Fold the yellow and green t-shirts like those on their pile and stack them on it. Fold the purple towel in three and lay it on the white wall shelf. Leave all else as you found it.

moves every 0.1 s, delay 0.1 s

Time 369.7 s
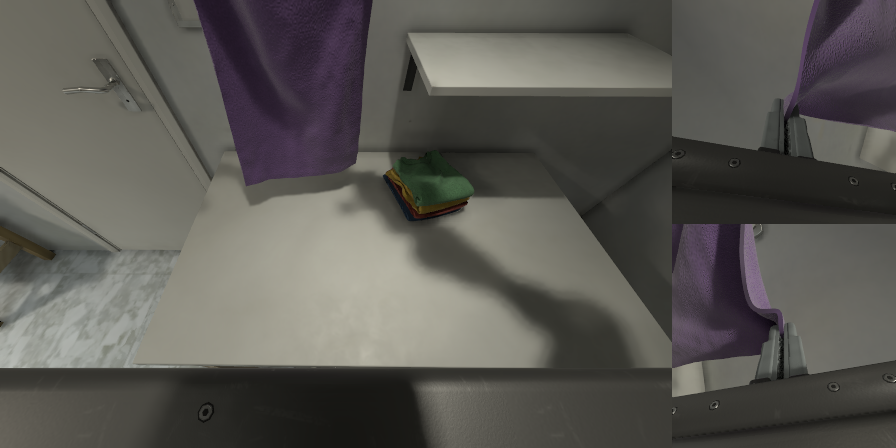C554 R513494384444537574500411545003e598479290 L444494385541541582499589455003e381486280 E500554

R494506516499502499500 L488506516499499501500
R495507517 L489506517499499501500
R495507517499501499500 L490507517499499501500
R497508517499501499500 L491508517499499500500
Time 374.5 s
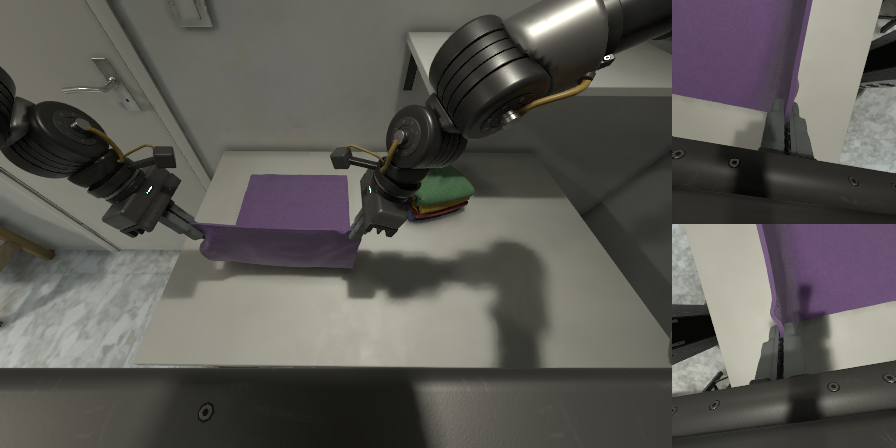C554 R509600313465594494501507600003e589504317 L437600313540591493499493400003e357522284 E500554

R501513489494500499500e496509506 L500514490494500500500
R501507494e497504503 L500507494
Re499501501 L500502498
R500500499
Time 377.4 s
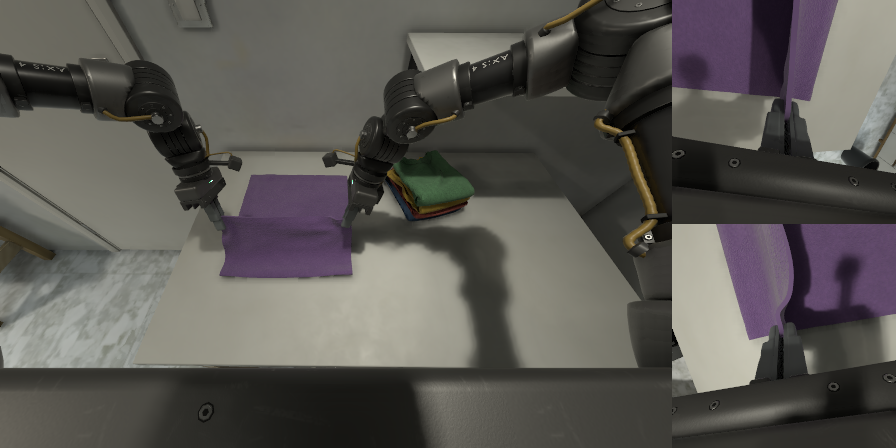C554 R507623339470593479501523597003e577525328 L433623336513593465499465406003e388528318 E500554

R500521514499500498500 L501521513496501502500e517520515
R500520512498500499500 L500521512496501502500
R501520510 L500521510497501502500
R501520508499500500500 L501520508498501502500
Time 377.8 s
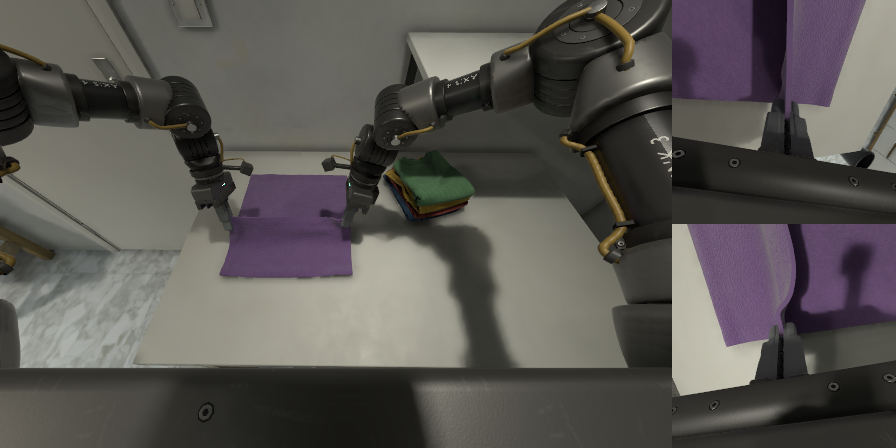C554 R507632344472593476501525597003e572531331 L433632342510591460498460408003e397536324 E500554

R500518506499500499500e496519504 L501517506498500502500
R500515505e497518503 L500514505498500501500
R500508503 L499508503
hold
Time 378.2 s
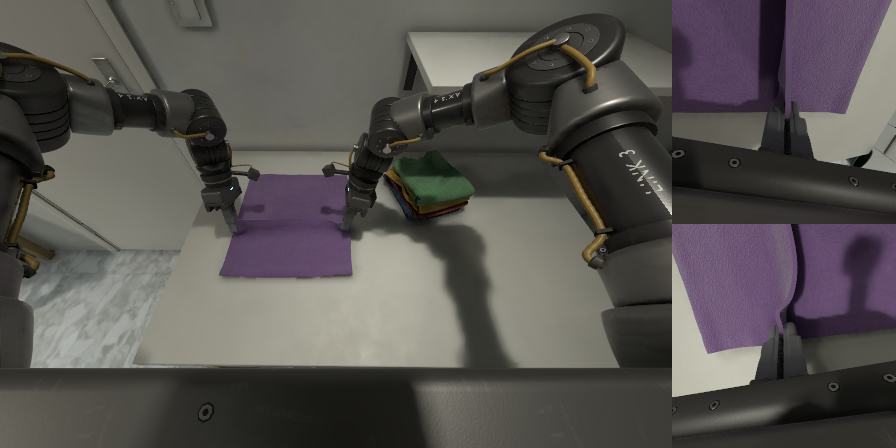C554 R507637346473593475501526597003e571537332 L433637344508590458499458409003e401540326 E500554

hold
hold
R500500500 L501500500
hold
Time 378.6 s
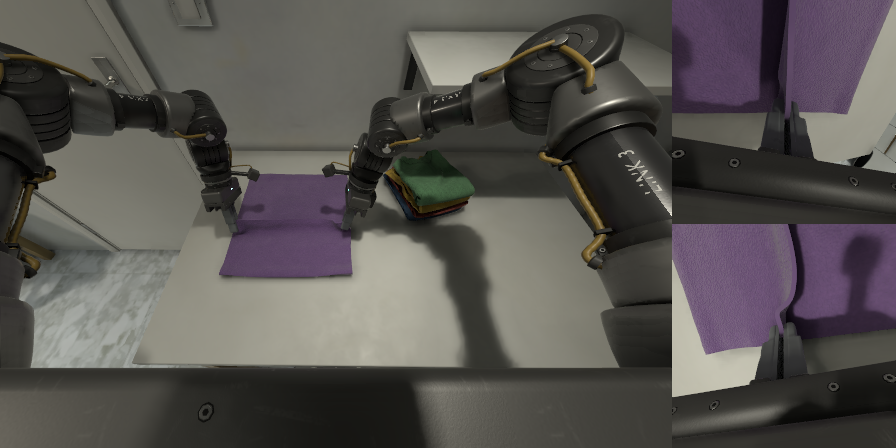C554 R507637346473593476501526597003e571537332 L433637344508590458499458409003e401540327 E500554

hold
hold
hold
R500500501500500500510 L500500501501500500510
R500500503501500500520 L500500504502500500520
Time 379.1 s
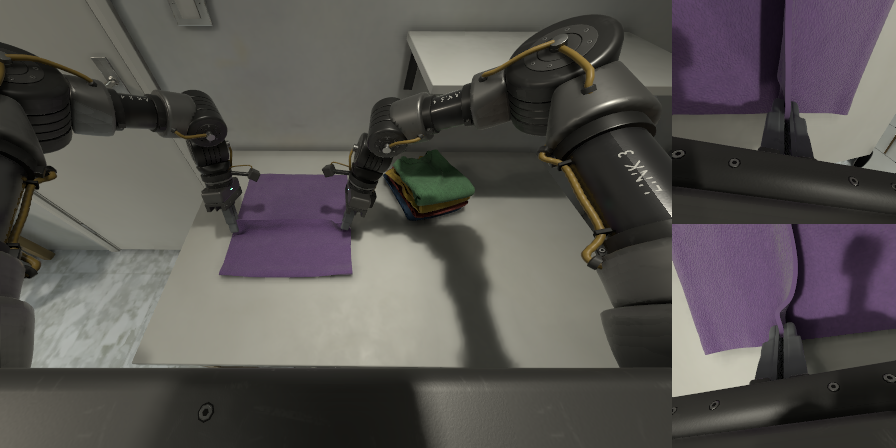C554 R507637346473593476501526597003e571537332 L434637344508590458499458409003e401540327 E500554

R500500505503500499500 L500500505503500500500
R500500506503500498519 L500500506504500500523
R500500507503499498500 L500499507504500500500
R500500508504499498500 L500499508505500500500
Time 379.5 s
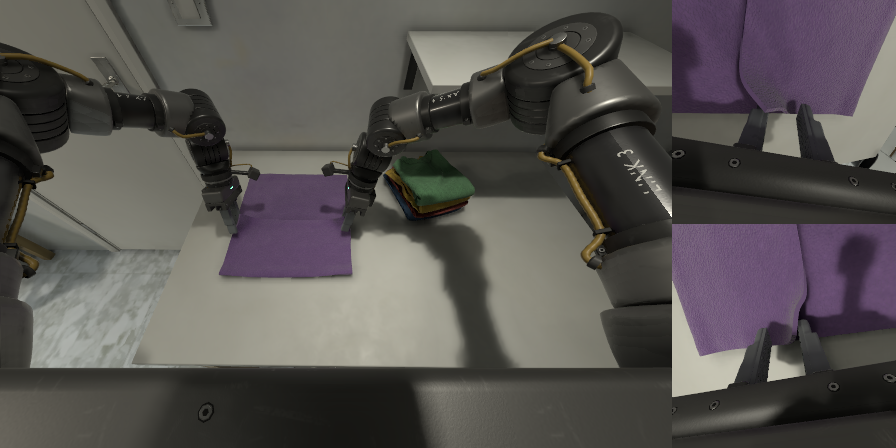C554 R507637348474594479502522597032e569536332 L433637346508592462499462407032e400539326 E500554

R500500511505499498500 L500500510506500500500
R500500513506500498504 L500500512506500500504
R500500513506500497500 L500500513507500500500
R501499511506500497505e496498500 L500499512508500500505
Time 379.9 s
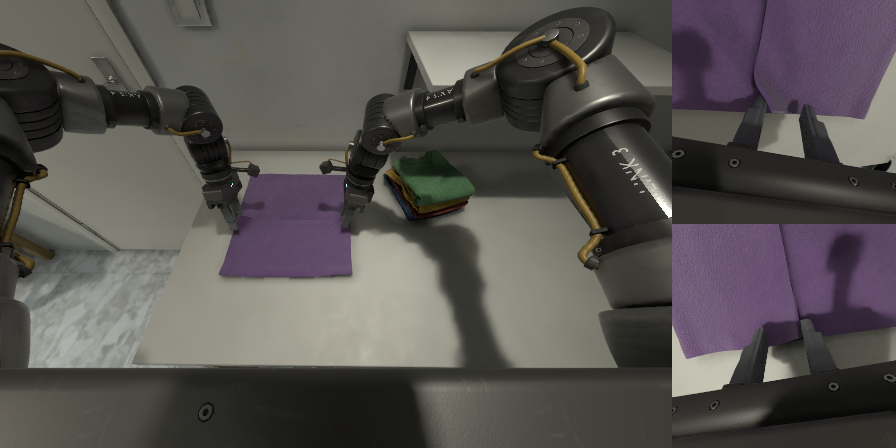C554 R507637353477596485501515599036e566535332 L434637351508595470499470405036e399538325 E500554

R500491505506500499500e503493499 L500491507508500499500
R500482499506500500503e508487498 L500482503508500498503
R500478494506500500500e509481496 L501478500509499497500
R500479489506500500500 L500480495509499497500
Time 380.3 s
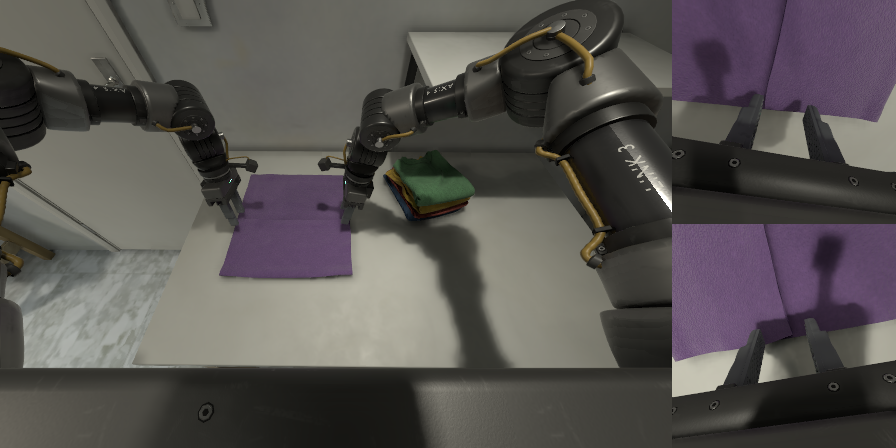C554 R507632354479598495501506600044e568531331 L434632353511598483498483401044e392534322 E500554

R499486477507500499500 L500487483509499496500
R498492465507500498500 L501492470509500494500
R498497457506500497500 L501496459509500494500
R498498454505500497500 L501498456508500494500
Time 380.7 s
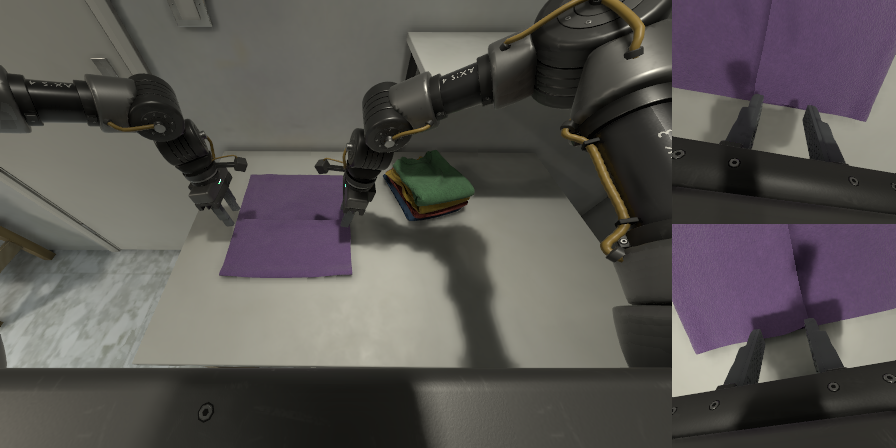C554 R507628344481598503502497600044e570525329 L434628345517598494498494400044e377533311 E500554

R498501457505500498500 L502501458506500495500e469505474
R499505462504500498500 L502505462505500495500e476507478
R499508466502500498500 L501508466504500496500
R499510468502500498500 L500510469504500496500
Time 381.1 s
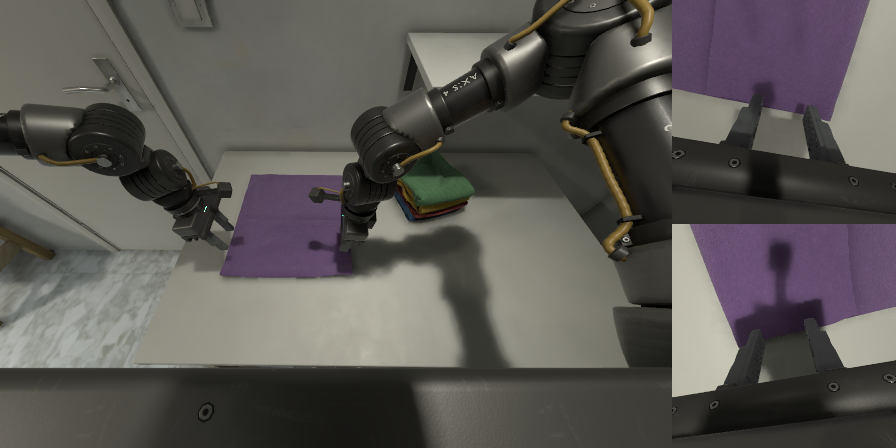C554 R506629327484598510502490600044e564523329 L434629328524597504498504400044e366536302 E500554

R499510473502500498500 L500510474503500497500
R499508480e482502499 L501508479502500497500
R500505489 L501504488
hold
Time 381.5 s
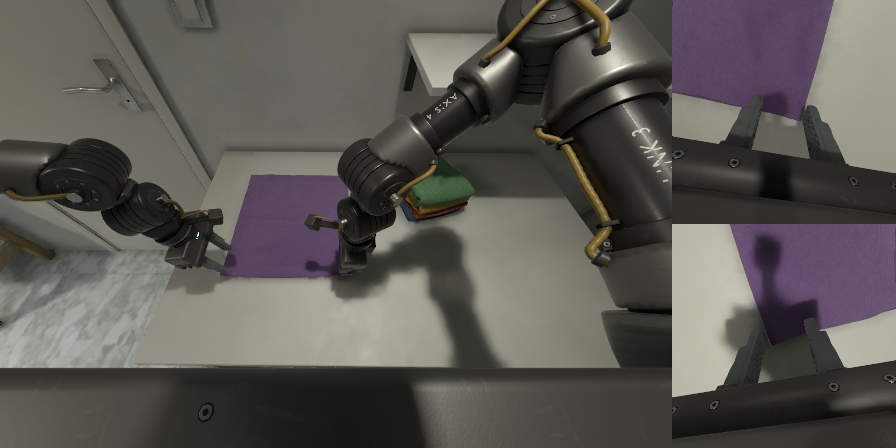C554 R505633317486598512501488599044e557525329 L434633318528596508499508400044e362541297 E500554

hold
hold
L500500500
R500502500501500499500 L500503500501500502500
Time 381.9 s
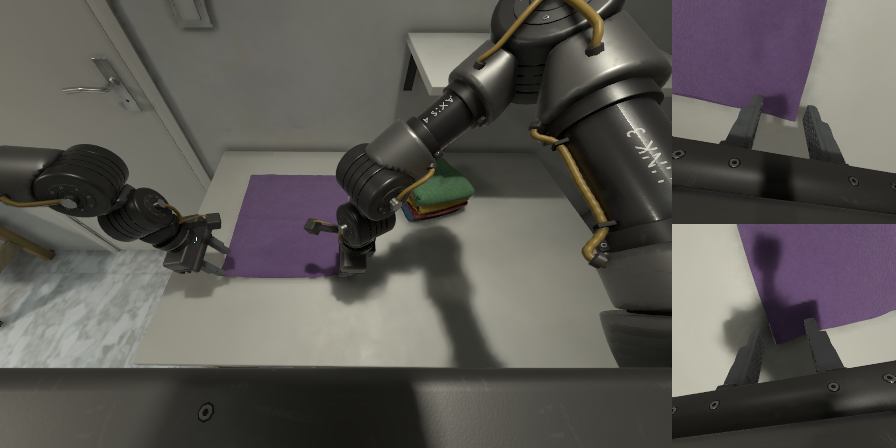C554 R505633317486598512501488599044e557525329 L434633318528596508499508400044e361541297 E500554

R501507500501500497500 L500508499503500506500
R501512500502500496500 L500512499504499508500
R501515501502501495500 L500514499504499509500
R500515500501501496500 L500514499503499508500
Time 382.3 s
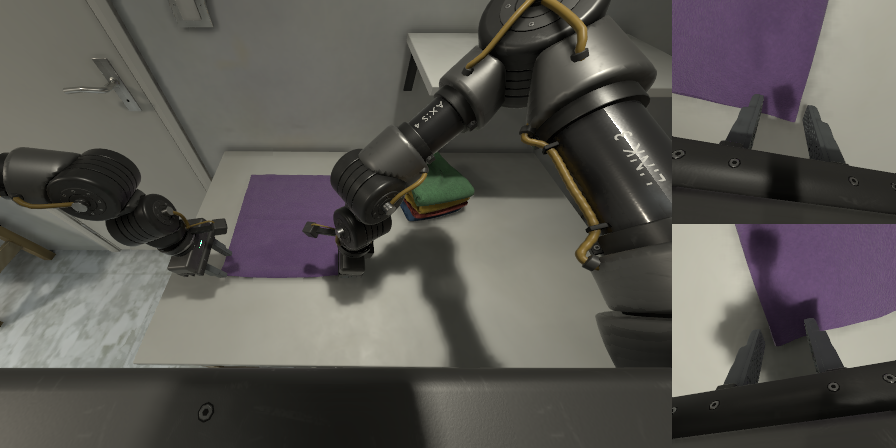C554 R505637317490599514501486599044e551527329 L434637318520597512499512401044e367542304 E500554

R500512500 L500512499
R501510500 L500510500501500502500
R501508500 L500508500
R500507500 L500507499
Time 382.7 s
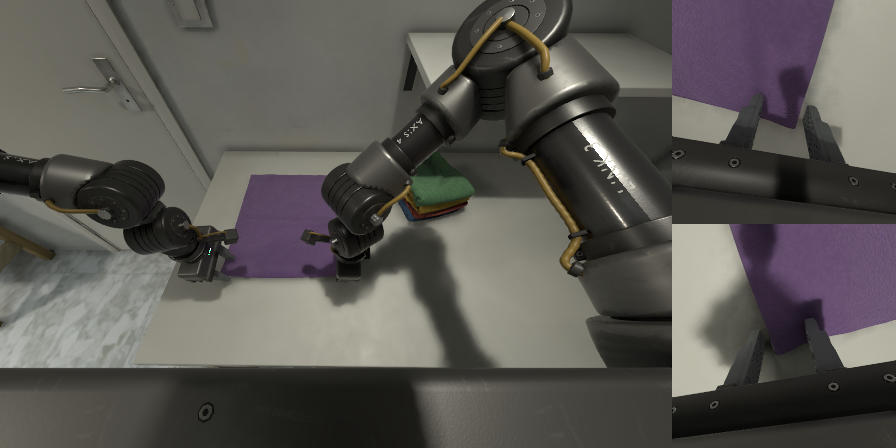C554 R506642317493599514501486599044e549531329 L434641317514598514498514401044e370544308 E500554

R500506500 L500505500
L500503500
hold
R500502500
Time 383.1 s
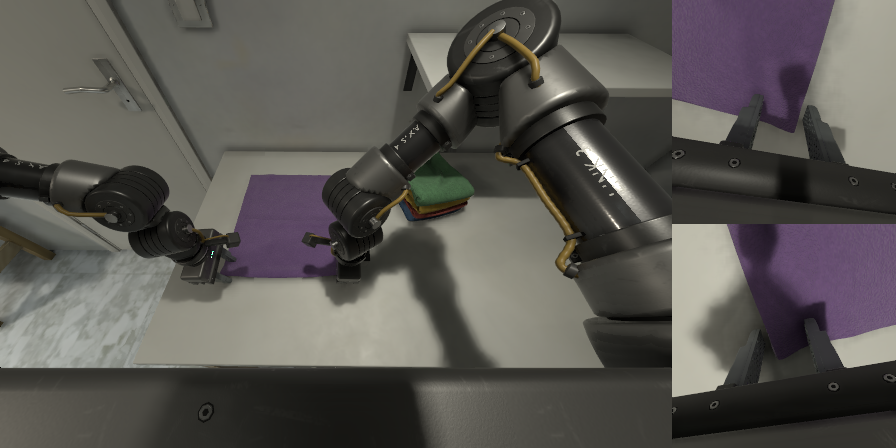C554 R506643317493599514501486599044e549533330 L434643317514598514498515401044e370545308 E500554

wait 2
R500502501499500500496 L500502501499499500496
R500503502498500500491 L500502502498499500491
R500503503499500500500 L500502503
R500502504501500500485 L501502504501500500485
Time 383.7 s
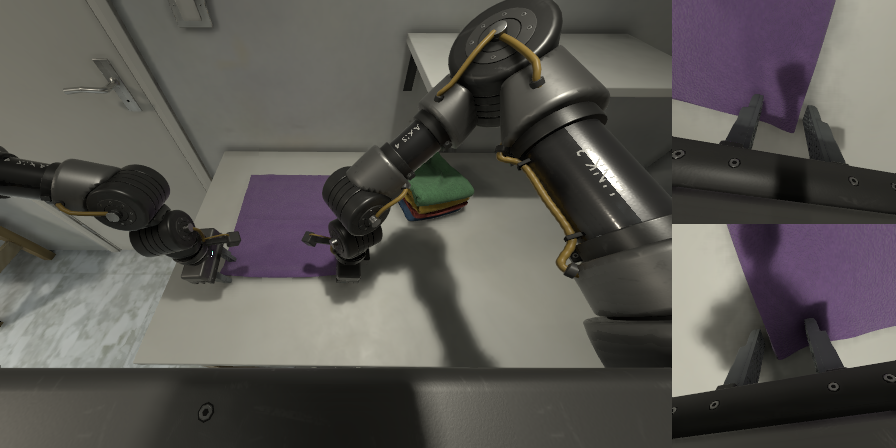C554 R506644318493599512501488599037e550533330 L434643318514598513499513401037e371545309 E500554

R500502504502500500500 L500502504502500500500
R500502504503500500494 L500501504502500500494
R500502504504500500500 L500501505503500499500
R500502504504500500493 L500501504503500499494
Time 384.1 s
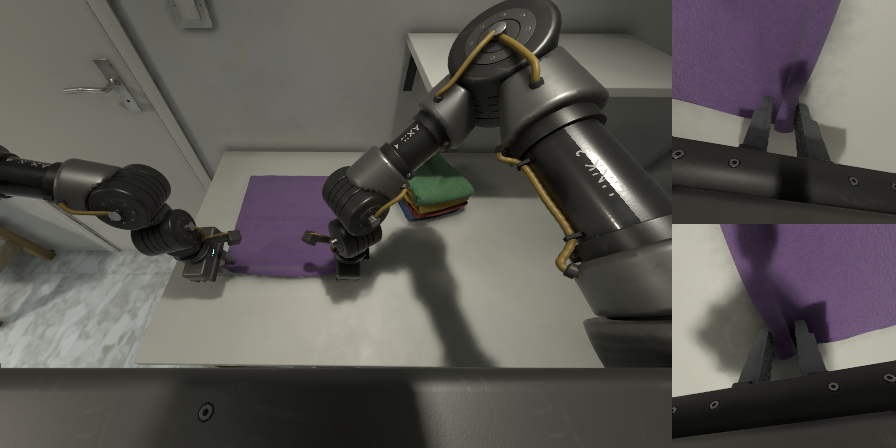C554 R505644319493598516501484599024e549533330 L434643319514598515499516401023e370546308 E500554

R500502505504500500500 L500502503504500500500
R501502505504500500493e497505500 L500502504505500500493
R501502505504500500500e497505500 L500502504505500500500
R502503504504500499500e498504501 L499502504
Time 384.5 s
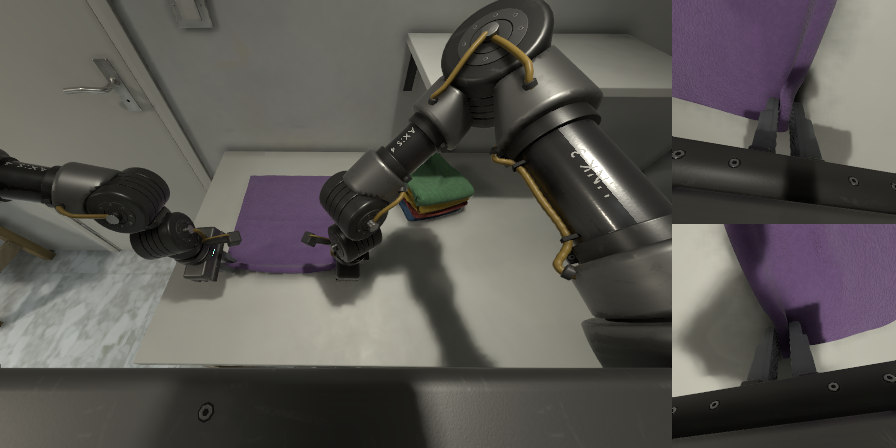C554 R505643320493597522501478598013e547533330 L435643321515596522499522402013e370547307 E500554

Re497502500 L499502503501500501500
hold
R501502502500500500500
R501502502500500500495 L499502501500500500494
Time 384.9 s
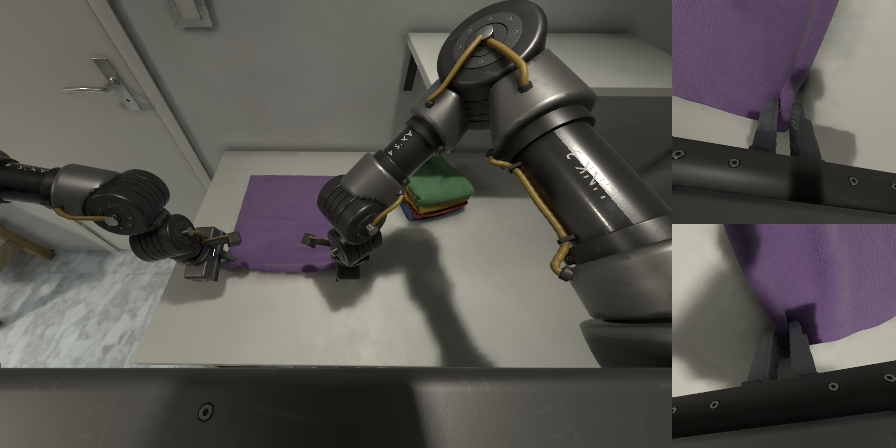C554 R505643321493597524501476597013e547533330 L435643321514596523499524403013e370547308 E500554

hold
hold
hold
R501503501500500499495 L499502500500500501495
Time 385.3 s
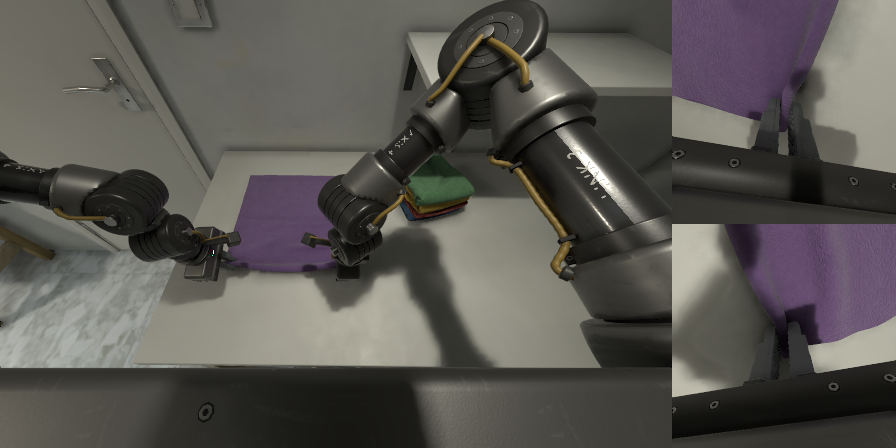C554 R505643321493597525501476597011e547533330 L435643321515596524499524403010e370547308 E500554

R501503501500500499495
hold
R501503501499500500500
hold
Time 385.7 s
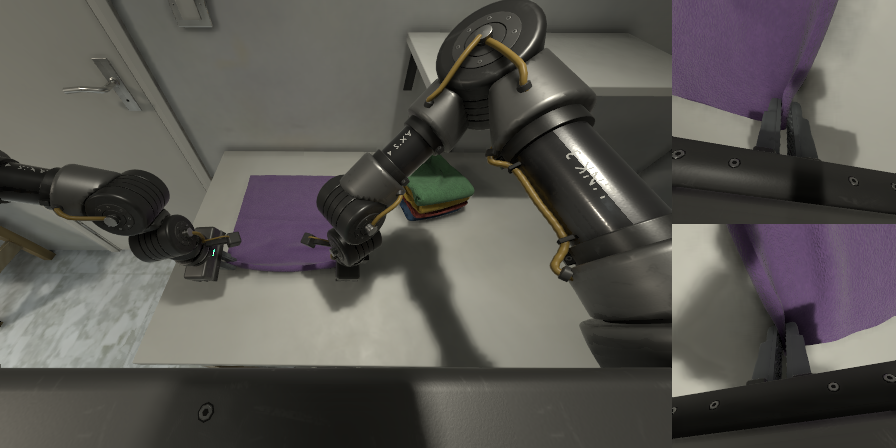C554 R505643321493597525501475597007e546533330 L435643322514596524499525403008e370547308 E500554

hold
hold
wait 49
R502495502499500499500 L498495502498500500500
R502487504498501499500 L498487504497500500500
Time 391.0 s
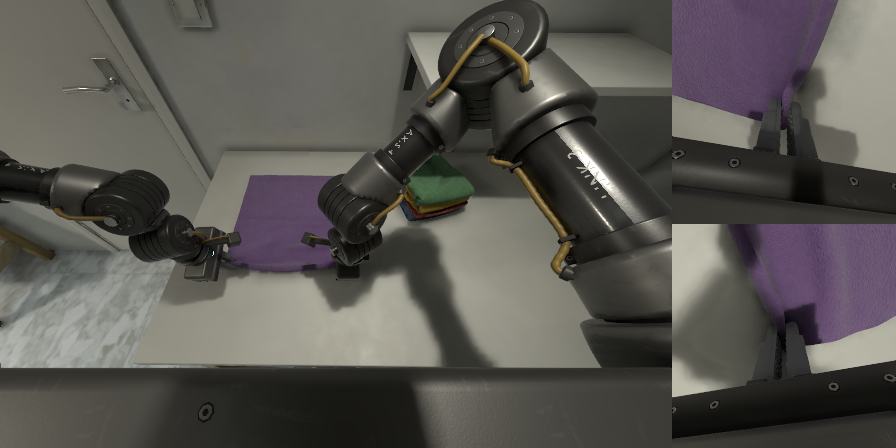C554 R505643321493597524501476597006e547533330 L435643321514596524499525403008e370546308 E500554

R502479507497501499500 L499480506495500500500
R501475507497500499490 L500475507495500500500
R501472508497500499500 L500471509495500501500
R501471509497500499500 L499471510495500501490
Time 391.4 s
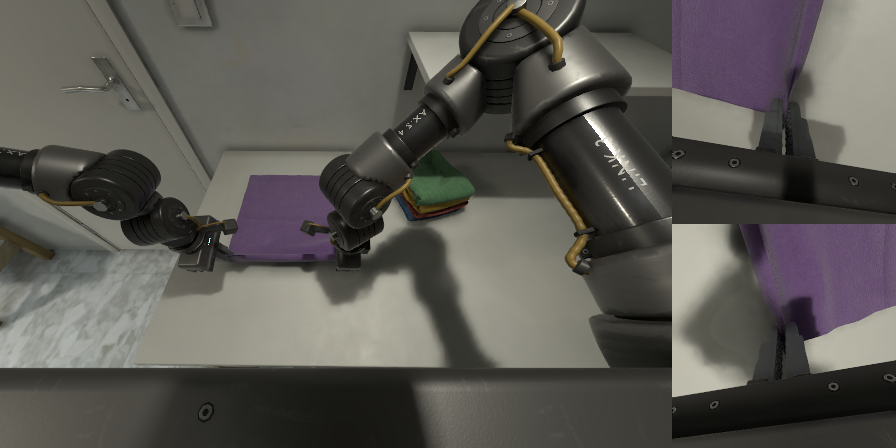C554 R506634323494598521501479598006e552524328 L434634324515597518499519402005e370537306 E500554

R501472511496500499500 L499473511495500500500
R501474513496500499500e513478494 L500474513496500500500
R501474516496500500500 L500474516496500501500
R501475519497500500500 L500475519496500501500
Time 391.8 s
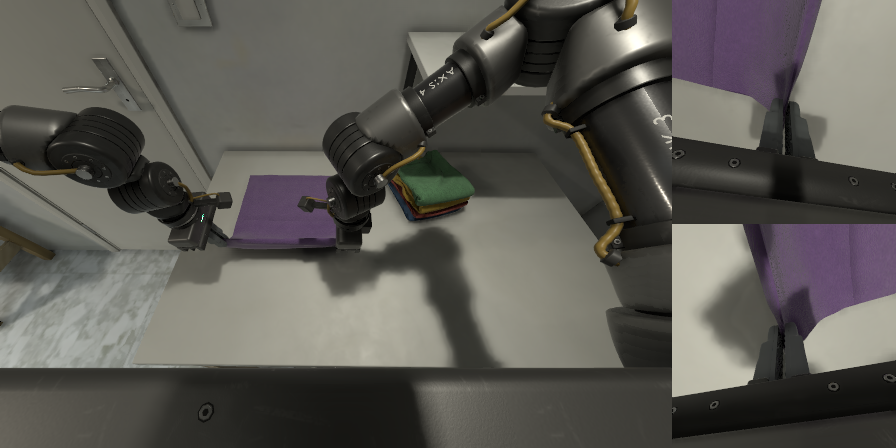C554 R506623328495599516501484599005e558515326 L434623329514598512499513401005e371529305 E500554

R501477522496500500500 L500477522496500501500e510481503
R501479524 L500479524497500502500
R501482526497500500500 L500482526497500502500
R501485526497500499500 L500485526496500502500
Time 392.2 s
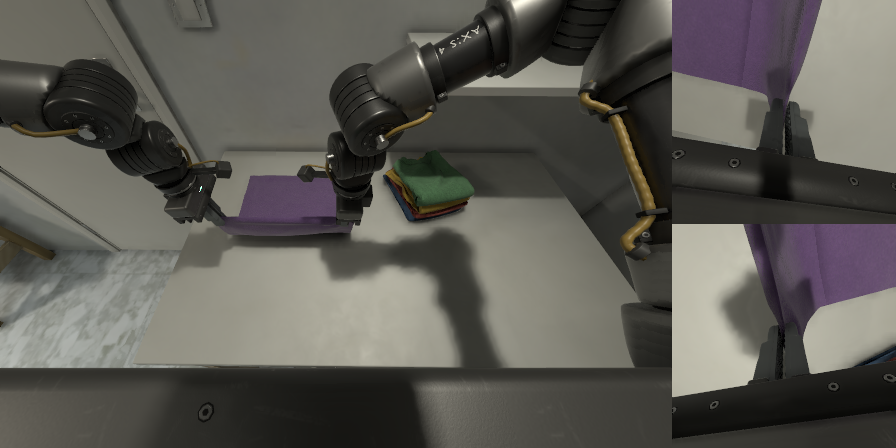C554 R506614338494599511501489599005e562511324 L434613338513599508498508400005e376523307 E500554

R501488528497500499500 L500487528496500502500
R500489529 L500489529496500502500
R500491531499500500500 L500491530496500502500
R501494531499500500500 L500494531497500502500
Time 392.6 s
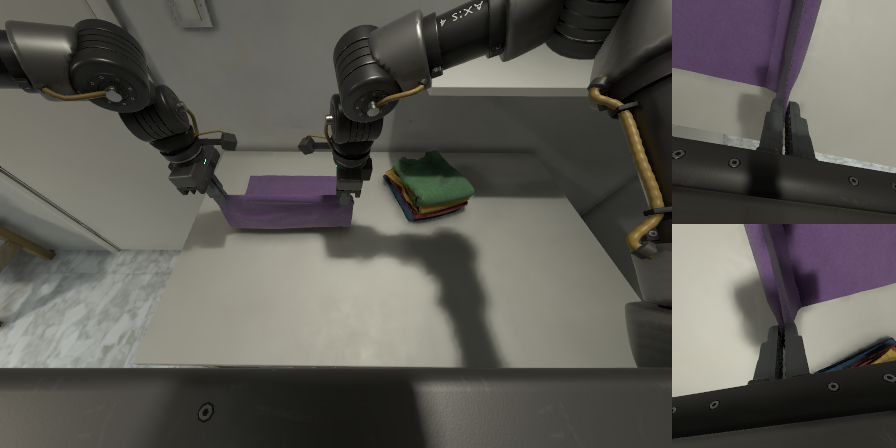C554 R506608349495600508501492600005e562511324 L435608350510599502498502400005e383520312 E500554

R501499530 L500499530
R501503530 L499503530499500501500
R500507531500500500500 L499507530
R500509531500500501500 L500509530499500500500
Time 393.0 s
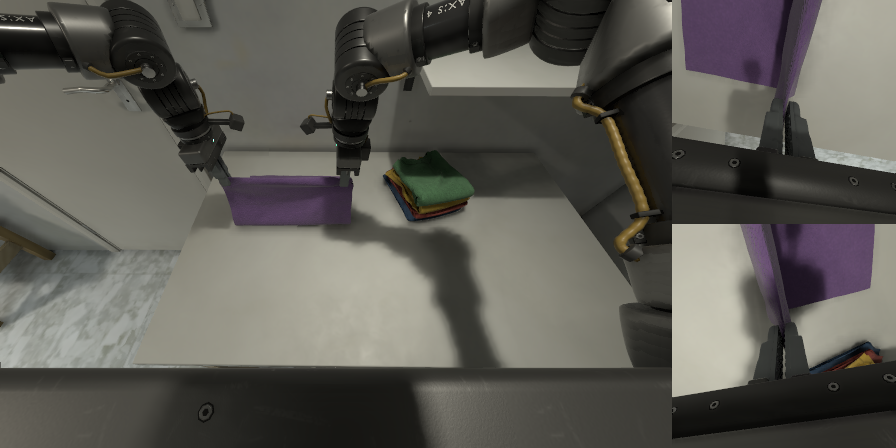C554 R506608362495600507501493600005e558514325 L435608363509600499498499400005e392521318 E500554

R501512529 L500512529
R501513528500500501500 L500513529
R501516527500500501500 L500515527499500501500
R500518526500500501500 L500517526
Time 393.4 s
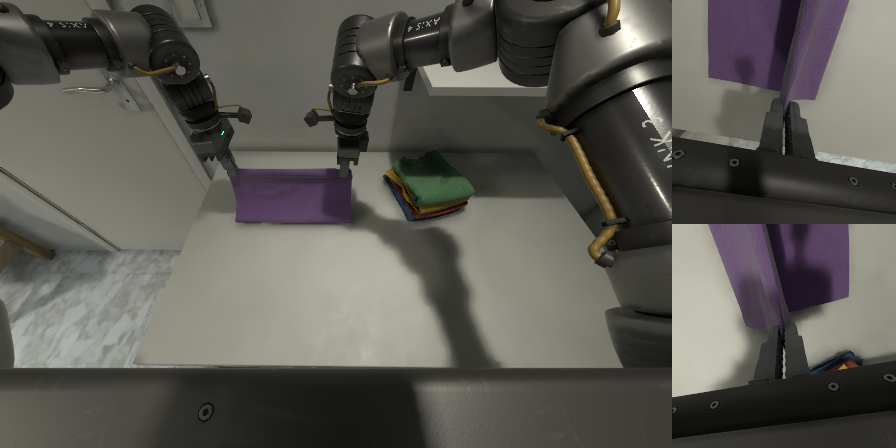C554 R507613374493600506501494600005e553522327 L435613375509600498498498400005e402526324 E500554

R500522524500500501500 L500521524
R501524523500500502500e488532506 L500524523499500500500
R501524519500500502500e490536506 L499524519
R500525516499500502500 L500524516
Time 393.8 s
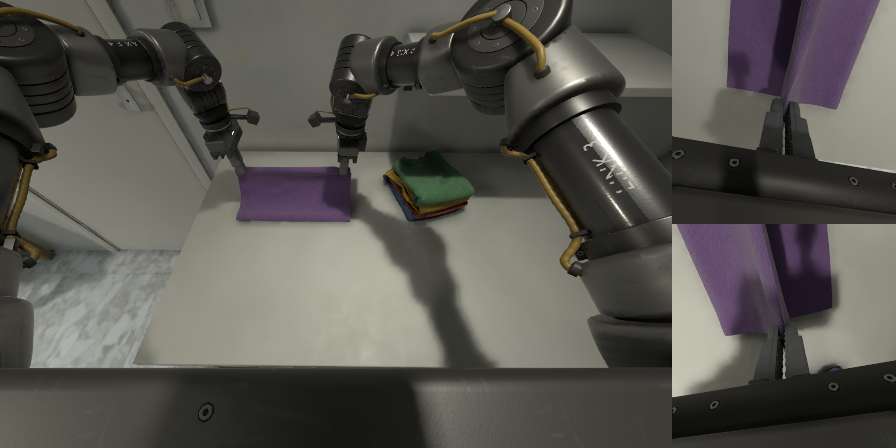C554 R507621384490599506501494600005e548534330 L435621384509600496498496400005e413534330 E500554

R500527513499500502500 L500525513
R500527510499500502500 L499526510
R500524507499500502500 L499523508
R501519506 L500519505
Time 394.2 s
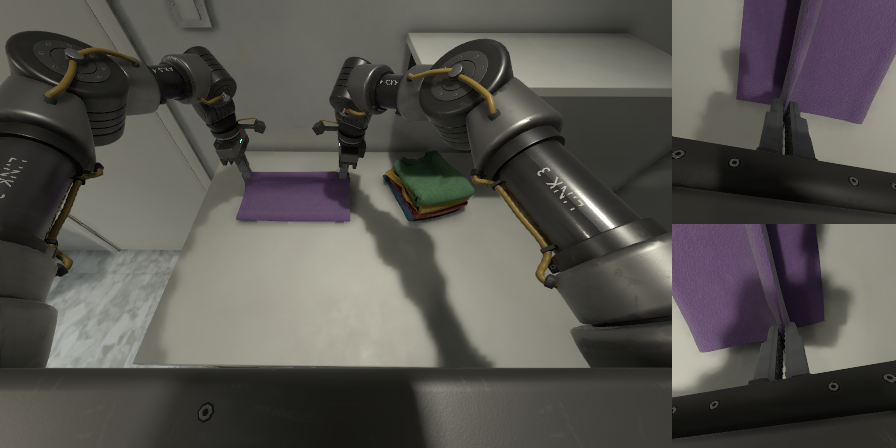C554 R507633389487599504501496600005e543546330 L435633390509599496498496400005e420543332 E500554

R501511503500500501500 L500511503
R500504500
hold
hold
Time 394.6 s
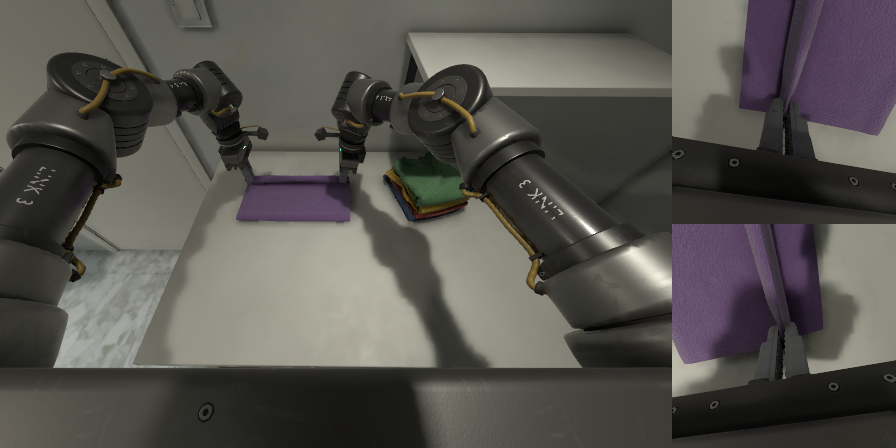C554 R507636390486599504501496600005e542548330 L435636391509600497498497400005e421546333 E500554

hold
R501501502501500499510 L499501501501500500510
R501501504502500499519 L500501503502500500519
R500501505503500499500 L500501505503500500500
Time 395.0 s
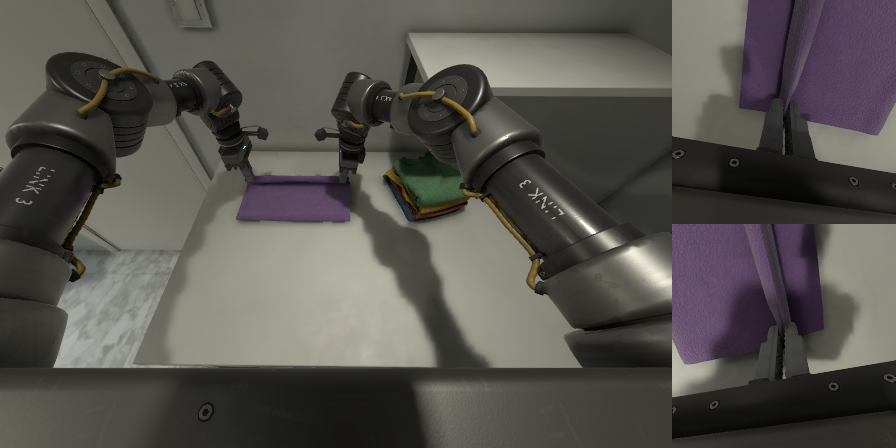C554 R507636391487599505501495600005e542549330 L435636391509600498498498400012e420546332 E500554

R500501506504500499524 L500501506504500500514
R500501507505500498500 L500502507505500501500
R500501508506501498500e499505501 L500501508506500500503
R499502509507501498500 L501501510507500500500
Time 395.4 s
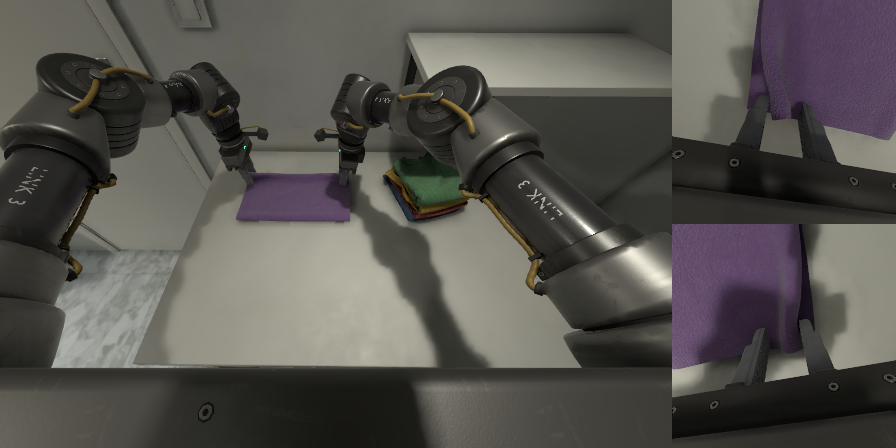C554 R507637393489599511501489599033e542549330 L435637394508600504498504400036e418546332 E500554

R500503512507500498503 L500502512507499500500
R500503514508500498500 L501503514507500500500
R501503515508500498500 L500503515508500500500
R501502512509501498500 L500502512508500500500
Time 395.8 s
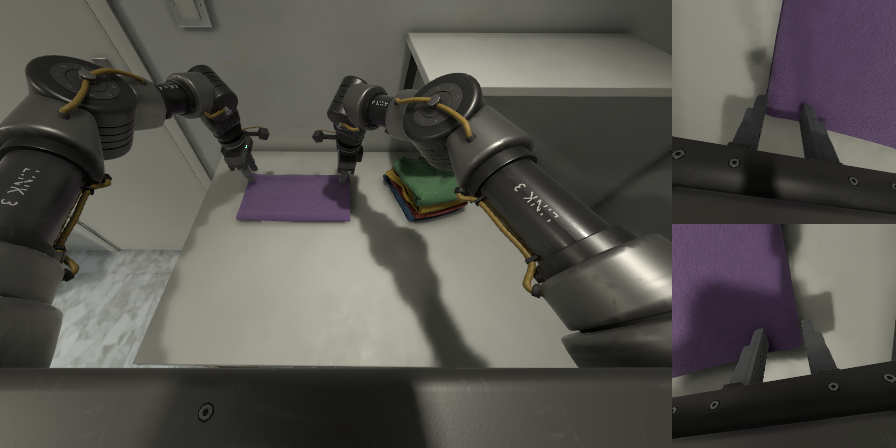C554 R507638399492597521501479598036e541551330 L435638399509599514498514401036e416547332 E500554

R500499507509501498504e509498503 L500499507507500500505
R500490501509501498500e517490504 L500490501506500499500
R500482497509501498500 L500482497506500499506
R500478496508500498500 L500478495505500499500
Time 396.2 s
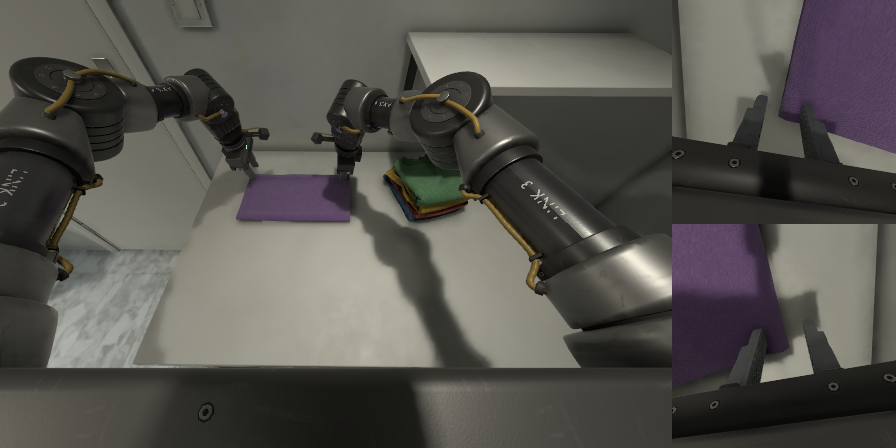C554 R507636401495594533501467594040e547547331 L435636401509597523499523403042e409544329 E500554

R499480495506500498500 L501480495504501498500
R500488497504500499500 L500488497
hold
hold
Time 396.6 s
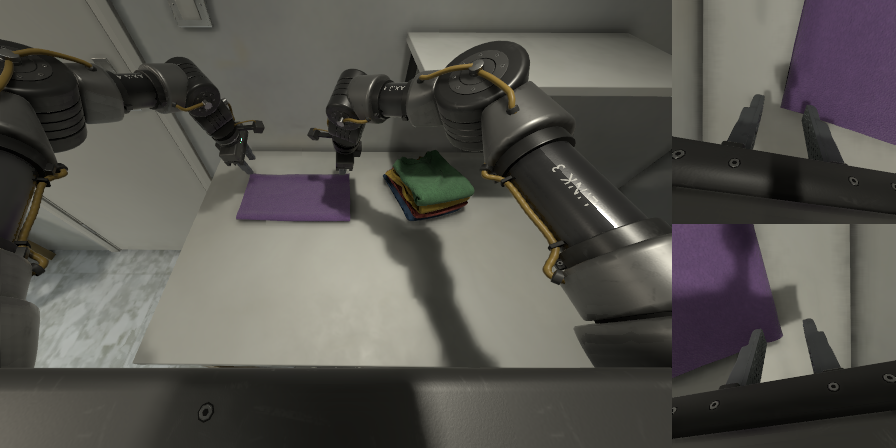C554 R507629400497591541501459591040e550542332 L435629400511595527499528404042e404540328 E500554

hold
hold
R498498490497500500504 L501498490499500498503
R497497480495500500509 L502497481498501495507
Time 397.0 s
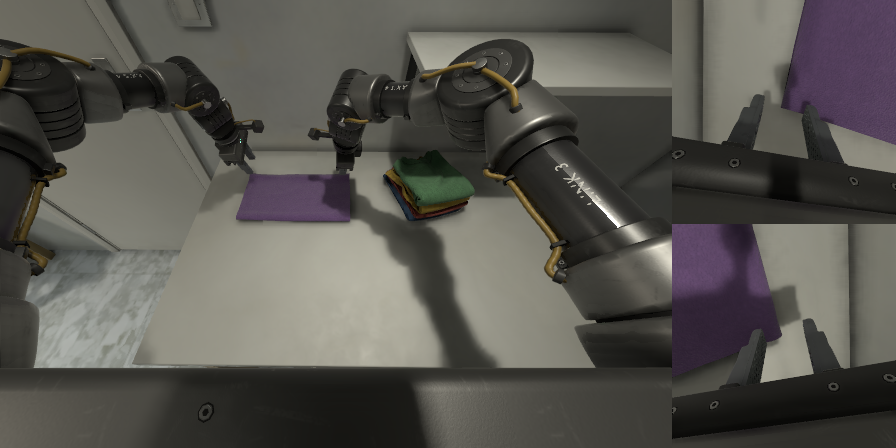C554 R507629399497591541501459591040e550542331 L435629400511596527499527404042e403540327 E500554

R496496472493500501500 L502496473497502492500
R495496467492500501506 L502496468496502490503
R495496464491500501500 L503496465495502490500
R495497464492500501500 L503498465495502491500e470499483
